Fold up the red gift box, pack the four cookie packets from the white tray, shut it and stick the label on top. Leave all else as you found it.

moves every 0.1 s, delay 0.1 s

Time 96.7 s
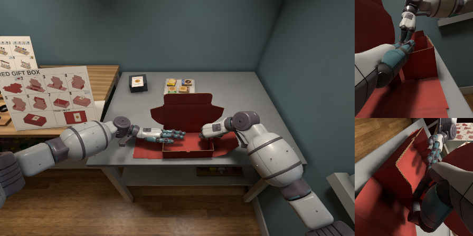C548 R539678380499590544400500499000t525546632i528564635m509556579e611642260 L483689366548584475413542473033t570371591i537323620m506310626e376608295 E500548

Rt501508497i502489493 Lt504503503
R500505501t501503499i501495497 Lt506504503
R501504501t501500500i501500500
R501502501t500499500i500501500
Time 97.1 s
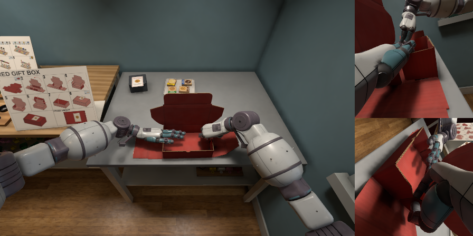C548 R539678380499590544400500499000t525545632i528564635m509556579e610642260 L483689366548584475413542473034t571371592i537323619m506310626e376608295 E500548

R501500500 L500509497t505503502
R500498500t500499500i500501500 Lt505503502
R500497500t500498500i500502500 L500510496
R499489496t500493501i499508500m500499503 Lt505503502
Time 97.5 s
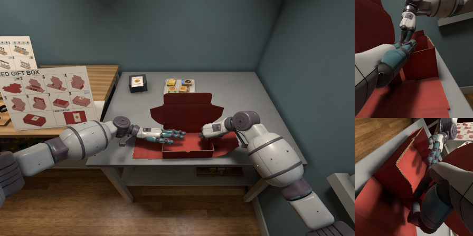C548 R539677379500590544400500499000t524543633i528566635m509556579e611641260 L483689366548584475413542473035t573372592i537323619m506310626e376608294 E500548

R500480491t500490500i498513500m500499507
R505472489497500501500t500489501i498514500m500500507 Lt503503502
R511469489493499502500t500491501i499510500m500500508
R519468494487499504500t500496500i499505500m500500507e513487516
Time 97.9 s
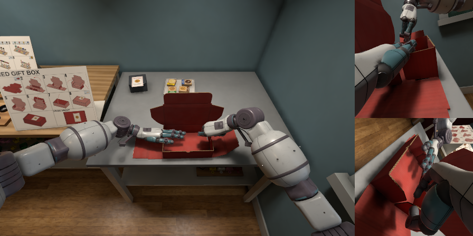C548 R540668376499591542400499499015t524533633i526580635m509555586e614640259 L483689366548584475413542473035t573372591i537323619m506310626e376608295 E500548

R525470497483498505500m500499505e512485522 Lt503503502
R529471500481498505500t500502500m500500503e511482525 Lm500501500
R530471500481498505500
R529472500481498506500t500502500m500500501 Lt505503503
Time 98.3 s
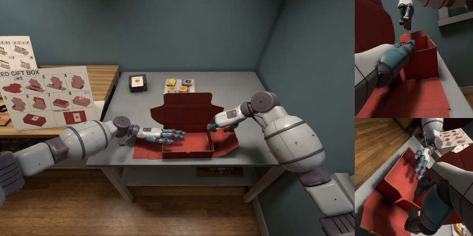C548 R550657373493597521400493497018t524531633i526583635m509555592e619634266 L483689366548584475413541473035t572372591i537323619m506311626e376608294 E500548

R529474499481498506500 Lt502502503m500501501
R521481500486498504500 Lt503502503m500502502
hold
Lm500502502
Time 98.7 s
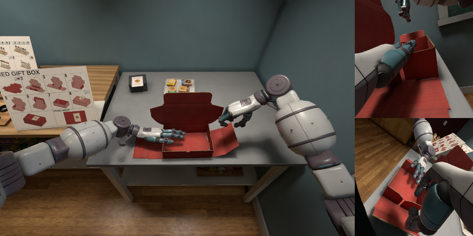C548 R559648372486599500401486497016t524532633i526583635m509554593e622627275 L483689366548584475413541473034t573372592i537323619m507312627e376608295 E500548

Lt504503502
Lt504503502
hold
Lm499500501
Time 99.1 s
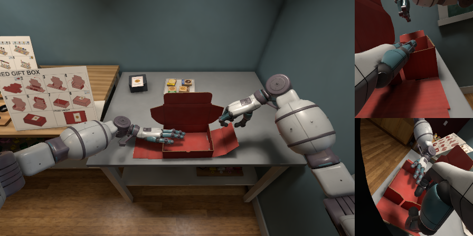C548 R559648372486599500401486497016t524532633i526583635m509554593e622627276 L483689366548584475413542474033t573372592i537323619m507313628e376608295 E500548

R500500500 Lt503502502
Lm499499500
Lm500498498
Lt504503501m500497497
Lt503502501
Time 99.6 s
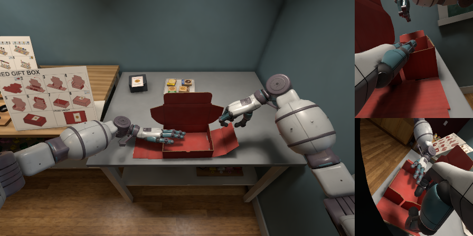C548 R559648372486599500401486497016t524532633i526583635m509554593e622627276 L484689366548584475413542474034t573372592i537323620m506311626e376608295 E500548

hold
Lt502502502
Ri500501501 Lt502502502
Rt500495508i498509510
Rt500483517i496525518
Rt502464518i497538515
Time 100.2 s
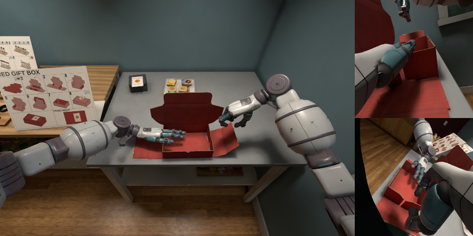C548 R559648372486599500401486497019t524531635i525586639m509554593e622627276 L483689366548584475413542474035t572372591i537323619m506309624e376608295 E500548

Rt501462510i499533506 Lt503503503
Rt498475502i500516500
Rt496490499i500506499 Lm500501501
Rt497496499
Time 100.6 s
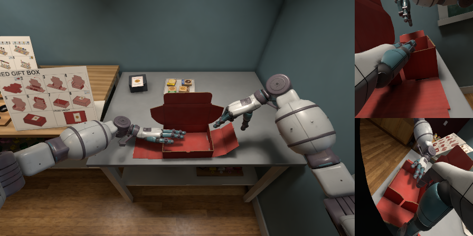C548 R559648372486599500401486497080t525491653i522627654m509554593e622627276 L483689366548584475413542474035t572372592i537323619m506309624e376608295 E500548

Rt498497499 Lm499501501
Lm499501501
Ri500501500 Lt503502502
Lm500501501
hold
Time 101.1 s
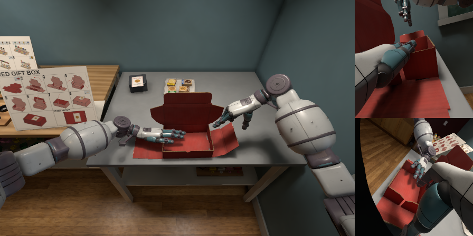C548 R559648372486599500401486497085t521487652i522630653m509554593e622627276 L483689366548584475413542474035t572372592i537323619m506311626e376608295 E500548

Lt503502502
Lt504503502
Lt505503501
Lt502502502
Lt503502502
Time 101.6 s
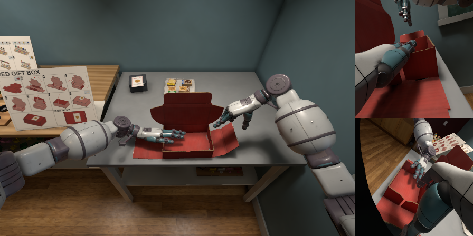C548 R559648372486599500401486497085t521486652i522628653m509554593e622627276 L484689366548584475413542474035t573372591i537323619m506311626e376608295 E500548

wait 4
Lt503502502
Lm500499500
hold
Lt504503502
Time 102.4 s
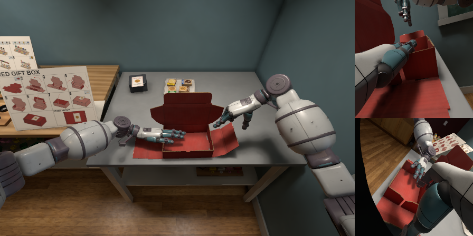C548 R559648372486599500401486497085t521486652i522628653m509554593e622627276 L484689366548584475413542474035t573372592i537323619m506310626e376608295 E500548

Lt503502502
Lt502502502m500501500
hold
Lm500499498
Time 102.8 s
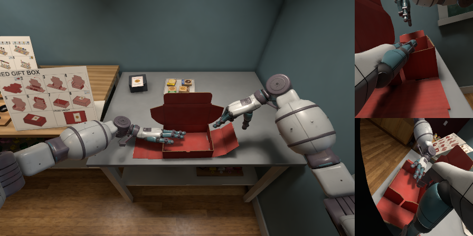C548 R559648372486599500401486497085t521486652i522628653m509554593e622627276 L484689366548584475413542474035t574372592i537323619m506310626e376608295 E500548

Lt503502501m500498497
Lm500497496
Lt503502501m500497495
Lt502502502m500496494
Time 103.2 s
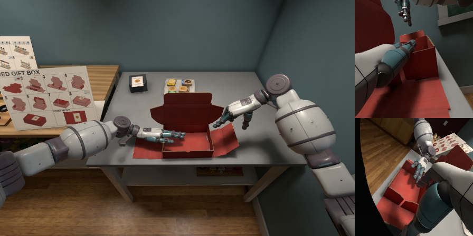C548 R559648372486599500401486497085t521486652i522628653m509554593e622627276 L484689366548584476413542474033t573372592i537323619m506313630e376608294 E500548

Lm500496493
Lm500496493
Lm500496492
Lm500495491
Lm500495490
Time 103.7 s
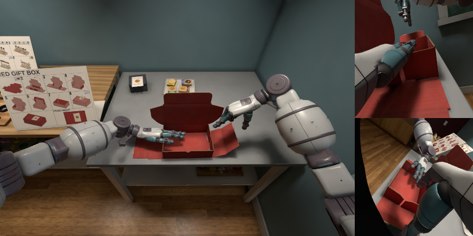C548 R559648372486599500401486497085t521486652i522628653m509554593e622627276 L483689366548584475413542474035t572372592i537323619m506310626e376608294 E500548

Lm499495491
Lm499499495
Lt503503502m499500499
Lm500501502
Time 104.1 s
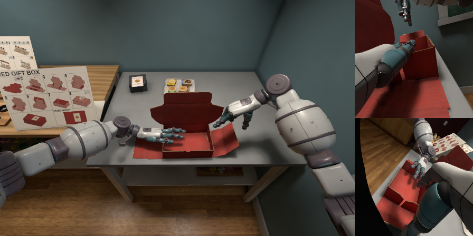C548 R559648372486599500401486497085t521486652i522628653m509554593e622627276 L483689366548584475413542473037t572372592i537323620m506305615e376608294 E500548

Lm500502504
Lt502502503m500502505
Lt503502502m500502504
Lt503502502m500502504
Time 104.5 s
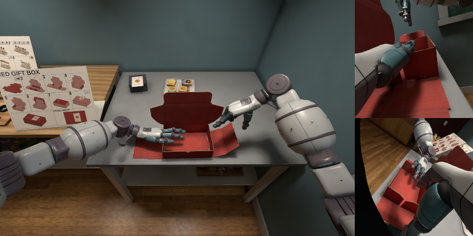C548 R559648372486599500401486497085t521486652i522628653m509554593e622627276 L483689366548584475413541473036t571372592i537323619m506307618e376608295 E500548

Lt505503502m500502504
Lm500502504
Lm500502503
Lt504503502m500503504
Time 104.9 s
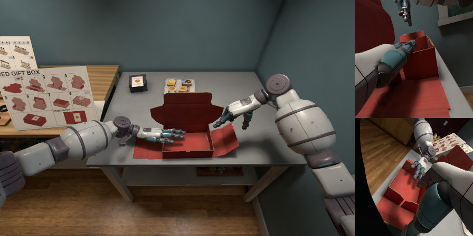C548 R559648372486599500401486497085t521486652i522628653m509554593e622627276 L484689366548584475413542474036t573372592i537323619m506308622e376608295 E500548

Lt505503501m499503504
Rt500505501i500499500 Lt504503502m499503504
R509502501500500502500t501510501i500496501 Lt503503502m499502503
R522505502500500505500t501512501i500493501
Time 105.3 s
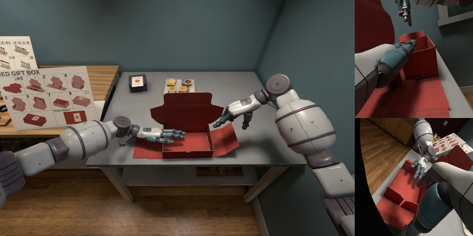C548 R559648372486599500401486497083t521488652i522627654m509554593e622627276 L484689366548584475413542474034t574372591i537323619m506311627e376608295 E500548

R532507502500500507500t500512501i500494500 Lm500500501
R535508502500500507500t500511501i500494499 Lt502502502
R534508503500500507500t499511500i499497498 Lt503502502m500500499
R532508503499500507500t500511500 Lm500504504
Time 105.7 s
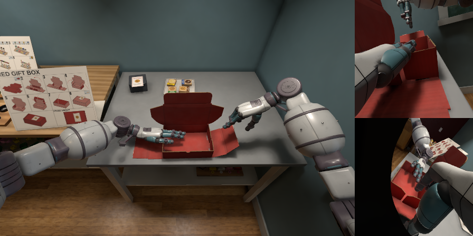C548 R570650373478598500403478497061t522503653i522614657m509554593e625626273 L483689366548584475413542473034t572372591i537323619m506311628e376608295 E500548

R528512502499500506500t500510500i500497499 Lm500502502
R523516502500501505500t500510500i500493500 Lm500498498
R515521501500501503500t500509500i500490500 Lm500498498
R508523501500500502500t500502500i500489500 Lm500498498
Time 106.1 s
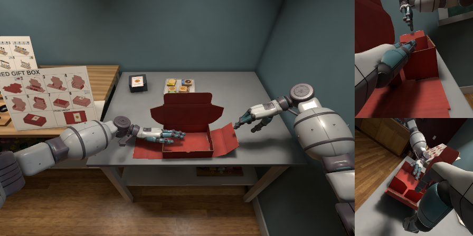C548 R581654374469595499405469497046t521516653i521609655m509554593e627626271 L484689366548584475413542474034t573372592i537323619m506313629e376608295 E500548

R504525501t500501500i500490500 Lm500498497
R503525501500500501500t500502500i500496500 Lm500498497
R498522501500500500500i500496500 Lm500498497
R490517501500500497500i500495499m500500499 Lm500500499
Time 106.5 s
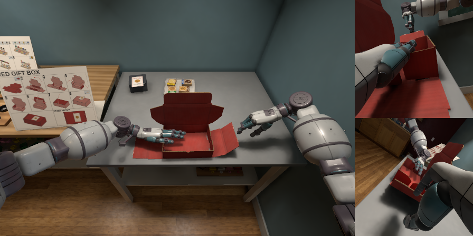C548 R584664374466594499406466497036t521520653i521597655m509554593e625627270 L484689366548584475413542474035t573372592i537323620m506310625e376608294 E500548

R477504500500500498500t500499500i500499500m499500500 Lt502503503m500501501
R466490500500500502500t500500499i500501500
R460482499500500505500t500501500i500501500m500500501 Lm499501502
R458480499500500506500t500501500 Lt502502502
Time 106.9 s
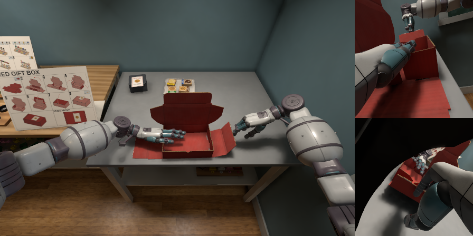C548 R576666374466594499406466497033t521521653i521594655m508554593e622630270 L483689366548584475413541474035t571372592i537323619m507309624e376608295 E500548

R461484499500500505500 Lt502502502
R465490500499500504500i500501500 Lm500501501
R469494501499500503500 Lt502501502m500501501
R470495501500500503500
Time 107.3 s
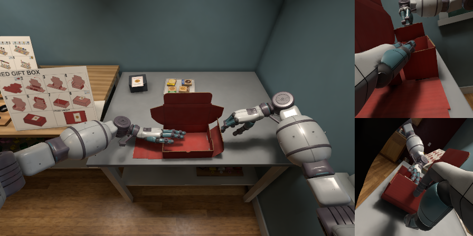C548 R560659373460592499408460497032t521522653i522594654m509554593e617633271 L484689366548584475413542473035t570372592i537323619m506310626e376608295 E500548

R466499500500500503500 Lt504502501
R462503500500500503500i499502501 Lt506503501
R465511500500500503500
R475517500500500504500
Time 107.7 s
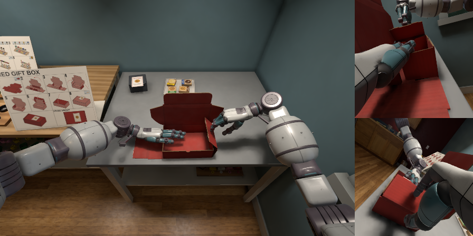C548 R546658373457590498410457497032t521522653i522594655m509554593e611637272 L483689366548584475413542474034t571371592i537323620m506311626e376608295 E500548

R490524500500500506500 Lt505503501
R502527501500500507500
R509527501500500507500
R510525500500500505500i500497499 Lt503503502
